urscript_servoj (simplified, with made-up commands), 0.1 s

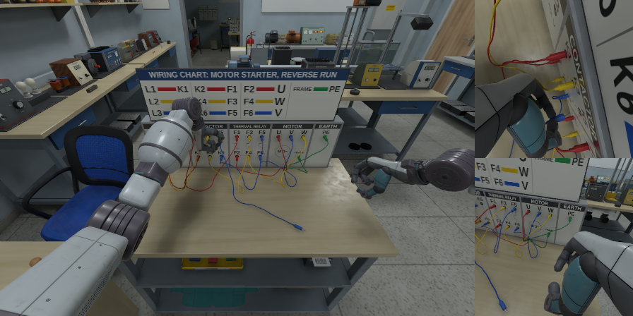R joints 107 83 -108 111 -102 31 -134, 641 -403 1017, 4 42 -91, 100 -8 0, 13, tips 24 35 133, 26 82 136, 9 54 92. L joints 69 10 -23 62 41 -92 127, 933 75 996, 33 -79 -52, 9 -52 85, 0, tips 24 -44 133, 27 -68 136, 9 -56 79. Torso joints 530. Base. Head 0 38. Camera 163 0 1519, 79 0 -62, 0 -100 0
right: servoj([1.8611, 1.4461, -1.8894, 1.9406, -1.7836, 0.5359, -2.3314])
right: rq_move(228)
right: set_thumb([0.024, 0.035, 0.133])
right: set_index([0.026, 0.082, 0.136])
right: set_middle([0.009, 0.054, 0.092])
left: servoj([1.2052, 0.1808, -0.4056, 1.0743, 0.7134, -1.6142, 2.2118])
left: rq_move(255)
left: set_thumb([0.024, -0.044, 0.133])
left: set_index([0.027, -0.068, 0.136])
left: set_middle([0.009, -0.056, 0.079])
set_torso([0.530])
set_base([0.000, 0.000, 0.0000])
set_head([-0.0008, 0.6632])

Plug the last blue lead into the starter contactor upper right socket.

right: servoj([1.8610, 1.4464, -1.8894, 1.9407, -1.7825, 0.5354, -2.3321])
right: rq_move(227)
left: servoj([1.2099, 0.1780, -0.4090, 1.0647, 0.7066, -1.6065, 2.2092])
left: set_thumb([0.026, -0.061, 0.124])
left: set_index([0.031, -0.050, 0.125])
set_base([0.000, 0.000, -0.0001])
